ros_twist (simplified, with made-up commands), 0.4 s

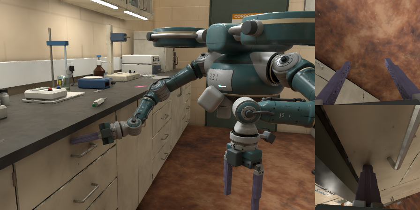R 595 -244 824, 96 -21 -17, -8 35 -93, 0. L 306 293 786, 0 0 -100, 0 100 0, 80. Camera 802 730 1152, -49 -85 -20, -87 50 1

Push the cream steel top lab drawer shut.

right_twist: {linear: {x: -0.042, y: 0.027, z: 0.004}, angular: {x: 0.00, y: -0.01, z: 0.00}}
right_gripper: {position: 0.040}
left_twist: {linear: {x: 0.000, y: 0.000, z: 0.000}, angular: {x: 0.00, y: 0.00, z: 0.00}}
left_gripper: {position: 0.080}
